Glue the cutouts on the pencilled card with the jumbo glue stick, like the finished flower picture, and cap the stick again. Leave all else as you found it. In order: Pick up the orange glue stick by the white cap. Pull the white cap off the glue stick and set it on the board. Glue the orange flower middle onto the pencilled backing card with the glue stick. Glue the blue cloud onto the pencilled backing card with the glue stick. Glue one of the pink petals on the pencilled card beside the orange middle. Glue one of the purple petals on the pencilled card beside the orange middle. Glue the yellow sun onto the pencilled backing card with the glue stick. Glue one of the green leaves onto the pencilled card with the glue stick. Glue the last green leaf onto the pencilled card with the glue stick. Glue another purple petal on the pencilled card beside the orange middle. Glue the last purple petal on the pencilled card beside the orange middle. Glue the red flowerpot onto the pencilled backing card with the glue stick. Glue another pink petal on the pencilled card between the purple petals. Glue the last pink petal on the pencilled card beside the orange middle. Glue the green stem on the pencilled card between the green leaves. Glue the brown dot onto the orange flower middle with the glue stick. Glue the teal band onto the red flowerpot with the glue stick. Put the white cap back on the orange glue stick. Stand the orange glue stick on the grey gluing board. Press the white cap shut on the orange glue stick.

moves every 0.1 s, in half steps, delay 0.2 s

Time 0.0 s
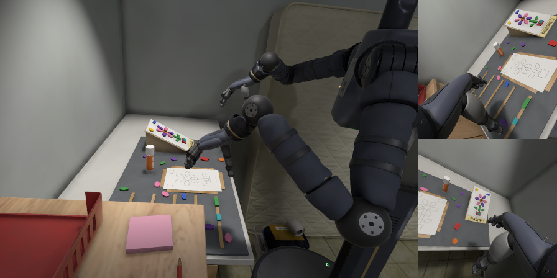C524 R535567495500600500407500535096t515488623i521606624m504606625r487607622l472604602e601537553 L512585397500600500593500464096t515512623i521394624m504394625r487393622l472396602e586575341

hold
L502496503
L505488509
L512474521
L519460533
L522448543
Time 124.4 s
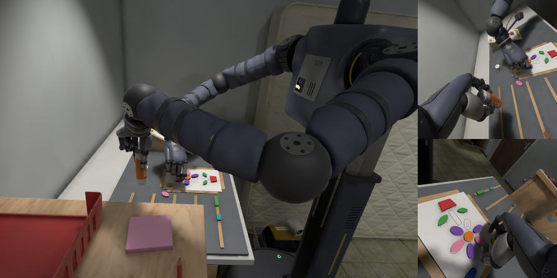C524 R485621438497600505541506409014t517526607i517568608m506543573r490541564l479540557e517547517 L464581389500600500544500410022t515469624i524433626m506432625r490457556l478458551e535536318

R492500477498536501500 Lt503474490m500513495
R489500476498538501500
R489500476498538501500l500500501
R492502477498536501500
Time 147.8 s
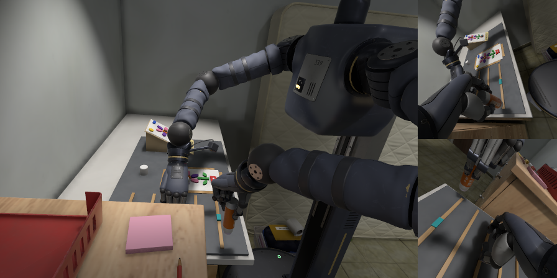C524 R491617385500600501506501400011t518528606i518565608m507544574r490540566l479539559e503543484 L526597367500600500544500410022t516470624i523433625m506433625r490457556l478458551e583525286

R493518463498500501500e510514457
R499524489e509514483
R499518503e505510497
hold
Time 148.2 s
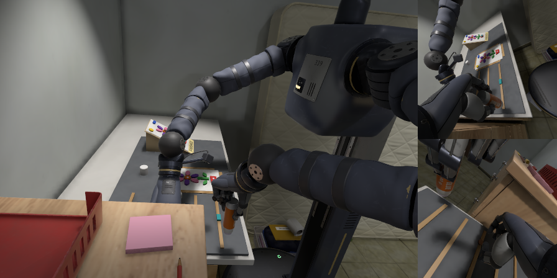C524 R489621372500600500507501400011t518528606i518565608m507544574r490540566l479539559e505546468 L526597367500600500544500410022t516470624i523433625m506433625r490457556l478458551e583525286

R500500500
hold
hold
hold
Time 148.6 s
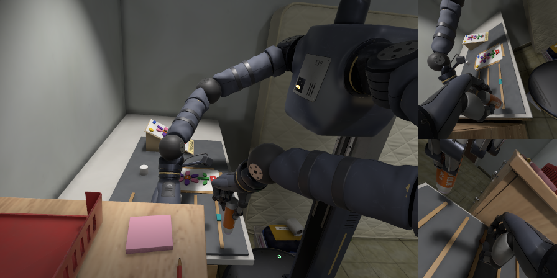C524 R488622372499600500507500400011t518528606i518565608m507544574r490540566l479539559e505547468 L526597367500600500544500410022t516470624i523433625m506433625r490457556l478458551e583525286

R501506502
R501514502
R500520500
R500522500
R500518500
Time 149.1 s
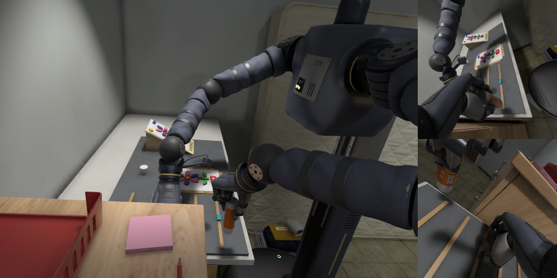C524 R489623372499600500507500400011t518528606i518565608m507544574r490540566l479539559e506548468 L526597367500600500544500410022t516470624i523433625m506433625r490457556l478458551e583525286

R498512501t500504500i500496500
Rt500505500i501495500
R500504500i501495500
Ri501495500
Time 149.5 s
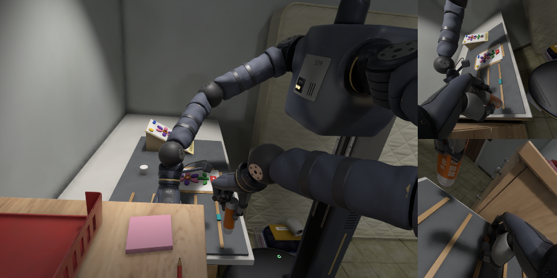C524 R488627372500600500507500400011t518529606i518565608m507544574r490540566l479539559e507550466 L526597367500600500544500410022t516470624i523433625m506433625r490457556l478458551e583525286

Ri500495500
Rt500502500i500495500
Rt500499499i500499499
Rt500500499m500500498r500500498l500500498
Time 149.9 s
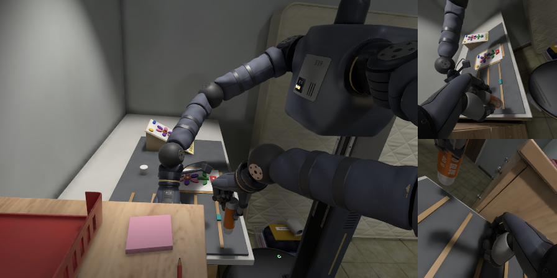C524 R488628372499600500507500400003t518533606i519558608m507544574r490540566l479539559e507550466 L526597367500600500544500410022t516470624i523433625m506433625r490457556l478458551e583525286

Rm500500497r500500497
Rt500503500i500498500m500500497l500500497
Rm500500497r500500497l500501498
R501496502r500501498
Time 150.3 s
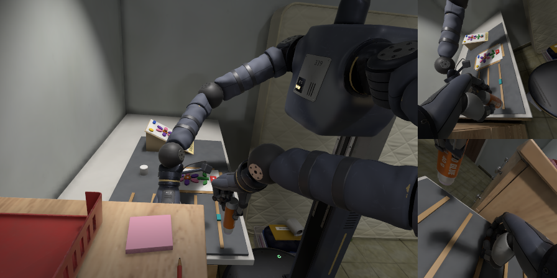C524 R488628372499600500507500400004t517532606i518558607m507544572r490540564l479539558e507550466 L526597367500600500544500410022t516470624i523433625m506433625r490457556l478458551e583525286

R501492502
R500488500i501497498l501500499
R500484500
R500478500
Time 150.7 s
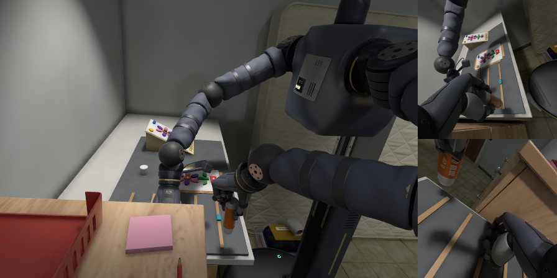C524 R489626372499600500507500400003t517533607i518558608m507544569r490541562l478540556e507549467 L526597367500600500544500410022t516470624i523433625m506433625r490457556l478458551e583525286

R500476504500502500500
R501476527499508498500
R503480554499516498500e483476564
R503486579500524500500e488476585
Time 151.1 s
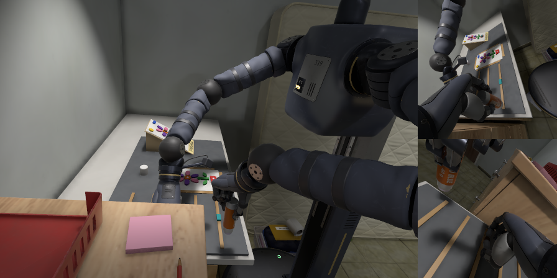C524 R489622373499600500506500400003t517533607i519557608m507544569r490541561l479540555e505547471 L526597367500600500544500410022t516470624i523433625m506433625r490457556l478458551e583525286

R505494594500528500500
R506498600500530500500 Lt501474490i499513496
R506498600502532499500
R505498598501532497500
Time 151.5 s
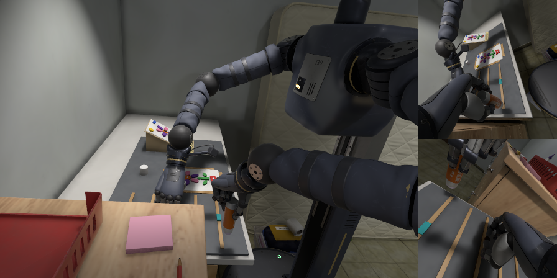C524 R489619391499600500487499401003t517533607i519557608m507544569r490541561l479540555e505544492 L526597367500600500544500410022t516470624i523433625m506433625r490457556l478458551e583525286

R505498598499532498500
R503498599500532500500
R504500601502530499500
R506500600502530499500
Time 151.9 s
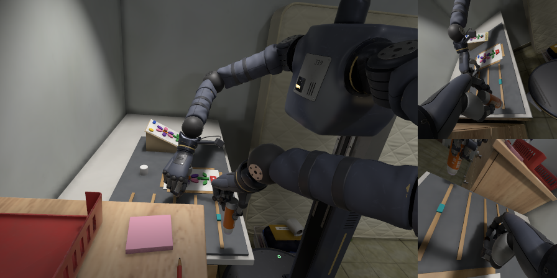C524 R490619411500600499466499406003t517533607i519557608m507544569r490541561l479540555e511546509 L526597367500600500544500410022t515470624i523433625m506433625r490457556l478458551e583525286

R505500598500530500500
R504500589500528500500e549484567
R503500574500526500500e540484551
R501508547502516499500
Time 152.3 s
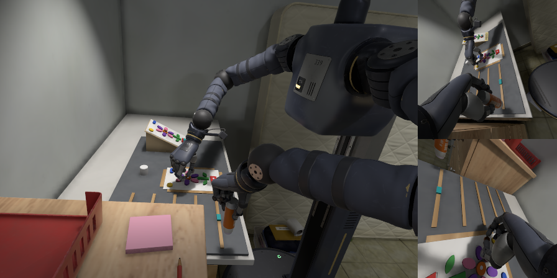C524 R491619433500600500445500417003t517533607i519557608m507544569r490541561l479540555e524545527 L526597367500600500544500410022t515470624i523433625m506433625r490457556l478458551e583525286

R502512524502506499500
R500510509
Lt503474490m500513494
hold
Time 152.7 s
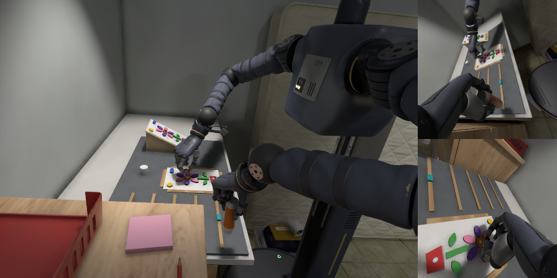C524 R492620444500600500434500425003t517533607i519557608m507544569r490541561l479540555e530543535 L526597367500600500544500410022t515470624i523433625m506433625r490457556l478458551e584525286

hold
hold
R499508498502500499500
R500516496503500498500
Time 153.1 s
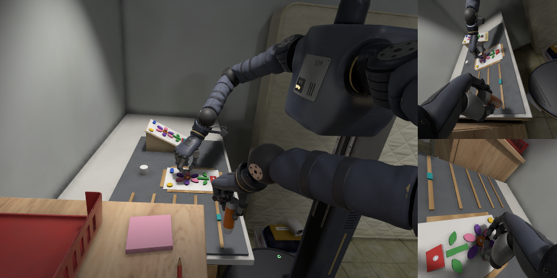C524 R492620445500600500434500425003t517533607i519557608m507544569r490541561l479540555e530543535 L526597367500600500544500410022t515470624i523433625m506433624r490457556l478458551e583525286

R501522497t501503498i500498499
R502524499502500499500
R502518499
R500512500
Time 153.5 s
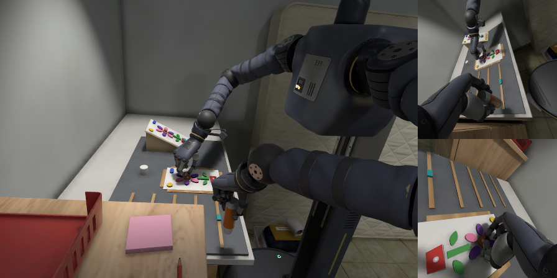C524 R492624444501600502434502425003t518533607i519558608m507544569r490541561l479540555e529545533 L526597367500600500544500410022t515470624i523433625m506433624r490457556l478458551e583525286

hold
Rt500502499
Rt500501500i500499500
R500500500t500499500i500501500
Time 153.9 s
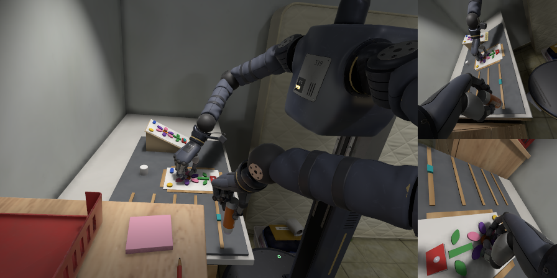C524 R492626444501600502434502425003t518533606i518558608m507544569r490541561l479540555e529546532 L526597367500600500544500410022t515470624i523433625m506433624r490457556l478458551e583525286

R500498500t500498500i500502500
R500494500t500499500i500501500
R500486500t500496500i499505500m500500501r500500501l500500501
R502476499500502500500i499506500m500500503r500500502l500500502
R506468490500504500500m500500504l500499503
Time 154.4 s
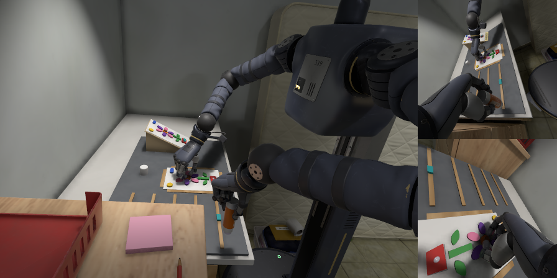C524 R492625444501600502434502425005t518532606i518559608m507544569r490541561l479540555e529546533 L526597367500600500544500410022t515470624i523433625m506433624r490457556l478458551e583525286

R515464473500508500500r500500502
R531478446500516500500r500500502l500500502
R545494424500524500500m500500501e490556446
R550500414500528500500t499500500r500499501l500500501e491568427
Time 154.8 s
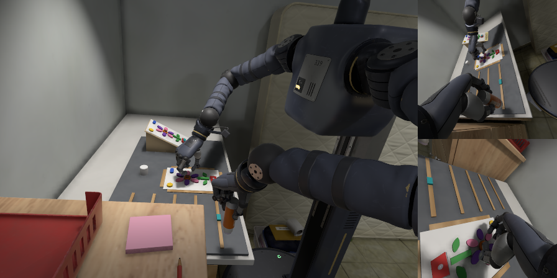C524 R494619440501600502431502428011t518529606i517565608m507544573r490541564l478539558e529545533 L526597367500600500544500410022t515470624i523433625m506433624r490457556l478458551e583525286

R550502410498528501500r500499501e497574417
R553504411499528503500e504576406
R551502412501528502500e509572398
R551502412500528500500l501500500e515564393
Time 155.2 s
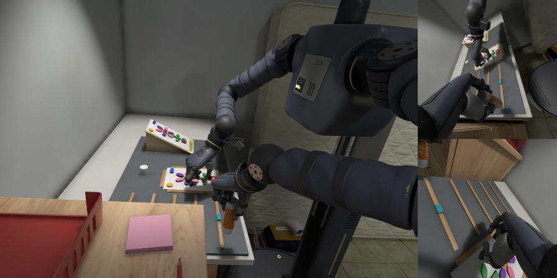C524 R505619421501600501417501444011t517529606i517565608m507544574r490540566l478539559e528560518 L526597367500600500544500410022t515470624i523433625m506433624r490457556l478458551e583525286

R552502413498528501500e522556389
R547504421499528503500e528546395
R540504432501524502500e529534408
R526510456501514502500e520520443
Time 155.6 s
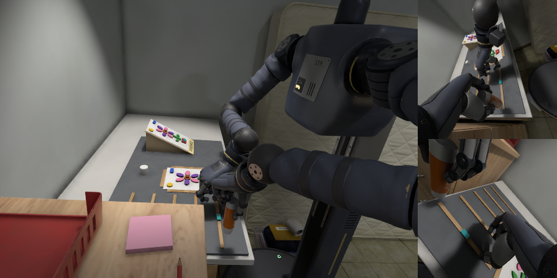C524 R518619399500600500406500466011t517529606i517565608m507544574r490540566l479539559e533576489 L526597367500600500544500410022t515470624i523433625m506433624r490457556l478458551e583525286

R513516481
R503512496
R500504500
hold
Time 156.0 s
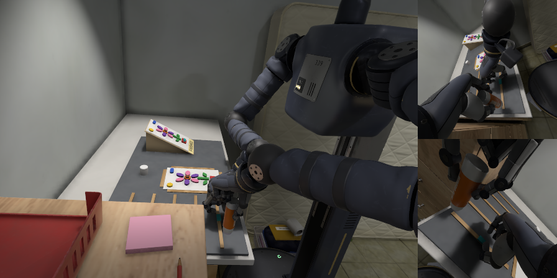C524 R521622393499600500404499472011t517529606i517565608m507544574r490540566l479539559e536579481 L526597367500600500544500410022t515470624i523433625m506433624r490457556l478458551e583525286

hold
hold
R500512500
R498526501499502498500
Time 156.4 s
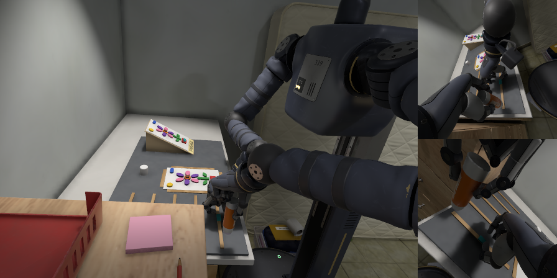C524 R521622393499600500404499472011t517529606i517565608m507544574r490540566l479539559e536579481 L526597367500600500544500410022t515470624i523433625m506433624r490457556l478458551e583525286

R500526500
R500520500t500504500i500495500
R500512500t500505500 Lt504474490i498514496m500512496
Ri501494500
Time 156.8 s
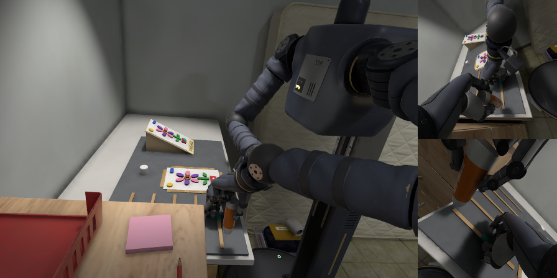C524 R521626393500600500404500473011t517529606i517565608m507544574r490540566l479539559e537580481 L526597367500600500544500410022t515470624i523433625m506433624r490457556l478458551e583525286

Ri501494499
Rt500501500i501494499
Ri500497500
Rt501500499i500499499m500500499r500500499l500500499
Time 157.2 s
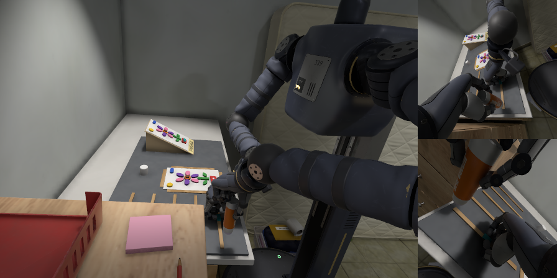C524 R521628393500600500404500473003t517533607i519557608m507544574r490540566l479539559e538580481 L526597367500600500544500410022t517470624i523433625m507433625r490457556l478458551e583525286

Rm500500498r500501498l500500498
Rt501502499i501497499m500500497r500500497
Rm500500497r500500497l500500498
Rm500500497r500500498l500501498
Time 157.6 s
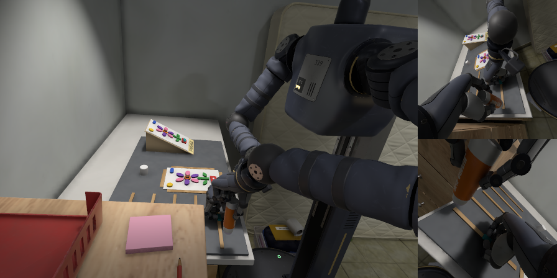C524 R521627393500600500404500473002t518533606i519557608m507544572r490541564l479539558e538580481 L526597367500600500544500410022t517470624i523433625m507433625r490457556l478458551e583525286

R500498500t500501499r500501498
R500494500
R500488500
R500484500
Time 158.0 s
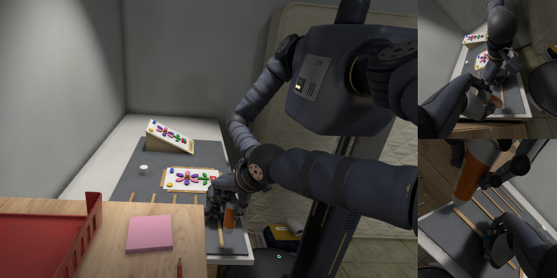C524 R521627393500600500404500473002t518534606i519557608m507544569r490541562l478540556e537580481 L526597367500600500544500410022t517470624i523433625m507433625r490457556l478458551e583525286

R500478500 Lt502474490
R501474506
R499476531500502500500e491492525
R495480560501506502500e493490552
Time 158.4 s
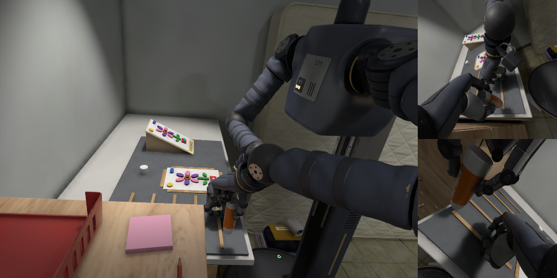C524 R521623393500600500404500473002t518534606i519557608m507544569r490541561l478540556e537580481 L526597367500600500544500410022t517470624i523433625m507433625r490457556l478458551e583525286

R493488586500510500500e501488575
R492496601500512500500e508486592
R493498605500512500500e513480596
R492496603500512500500e516472597
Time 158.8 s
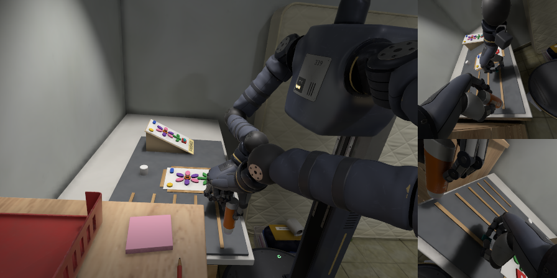C524 R520619408500600500402500478002t518534606i519557608m507544569r490541561l478540556e536578492 L526597367500600500544500410022t517470624i523433625m507433625r490457556l478458551e583525286

R492498603502512499500e519464595
R493498602502512499500e520458592
R494498595500510500500e522456584
R493500582500510500500e521458571
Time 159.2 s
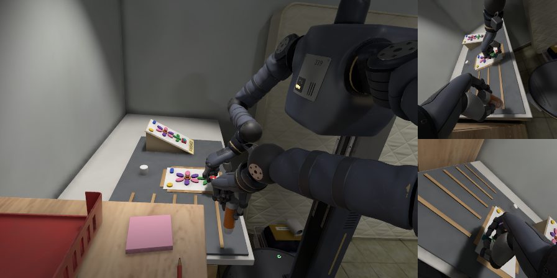C524 R518619431500600500401500487002t518534606i519557608m507544569r490541561l478540556e540572513 L526597367500600500544500410022t517470624i523433625m507433625r490457556l478458551e583525286

R495508553
R499514526
R499510510 Lt501474490
hold
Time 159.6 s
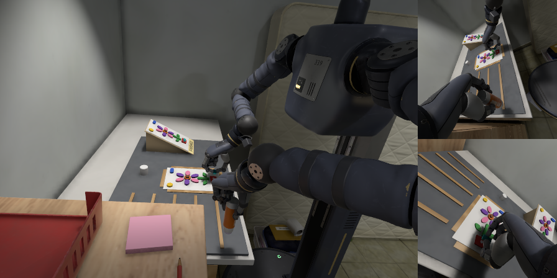C524 R517620446500600500400500493002t518534606i519557608m507544569r490541561l478540556e544563529 L526597367500600500544500410022t517470624i523433625m507433625r490457556l478458551e583525286

hold
hold
hold
R500508500
R499516498501498497500
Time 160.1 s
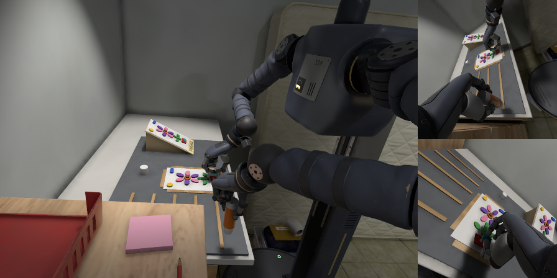C524 R517620447500600500400500493002t518534606i519557608m507544569r490541561l478540556e545562530 L526597367500600500544500410022t516470624i523433625m507433625r490457556l478458551e583525286

R499524498501496497500
R498526501
R500520500499498498500
R502512499
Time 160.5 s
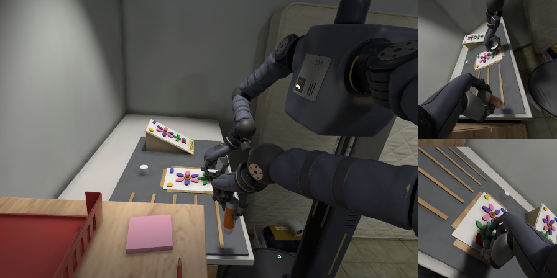C524 R517624447501600500400501491002t518534606i519557608m507544569r490541561l478540556e545563529 L526597367500600500544500410022t516470624i523433625m507433625r490457556l478458551e583525286

hold
Rt499500500
Rt500500501i500499499
R500500500t500499500i500501500
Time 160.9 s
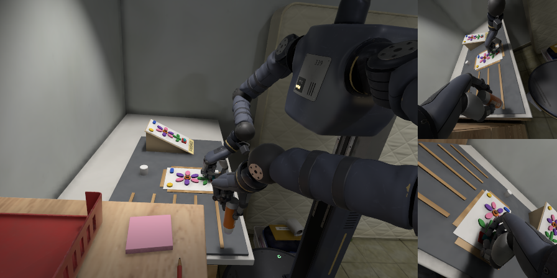C524 R517626447502600500400502490002t518534606i519557609m507544569r490541561l478540556e545563529 L526597367500600500544500410022t516470624i523433625m507433625r490457556l478458551e583525286

R501498502t501498500i500502500
R500494500t500498500i500502500
R500484500t500499500
R500472500t500502500i500503500m500500502r500500501l500500501
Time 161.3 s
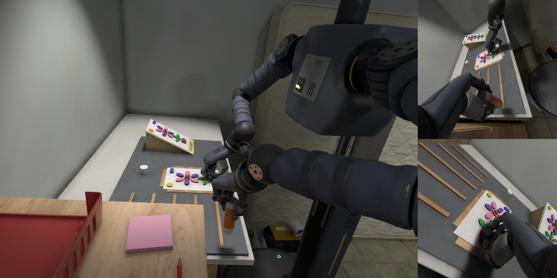C524 R517626447502600500400502490003t518533606i519558609m507544569r490541561l478540556e545563529 L526597367500600500544500410022t516470624i523433625m507433625r490457556l478458551e583525286

R500454500t500502500m500500503r500500502l500499502e487488505
R500440500i499501499m500500504l500499503e482486505
R498446501r500500502e486488503
R498462501m499500502r500500502
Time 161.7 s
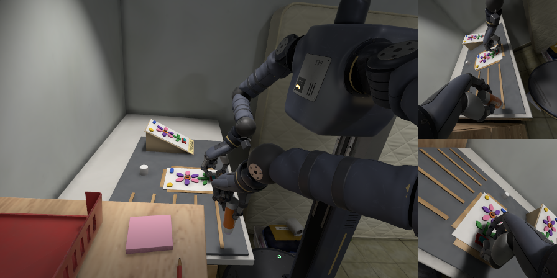C524 R517618446502600500400502490004t518533606i519561608m507544571r490541563l478540557e543561530 L526597367500600500544500410022t516470624i523433625m507433625r490457556l478458551e583525286

R500482500l501500501
Rr500500502
Rr500499501
Rr500499501
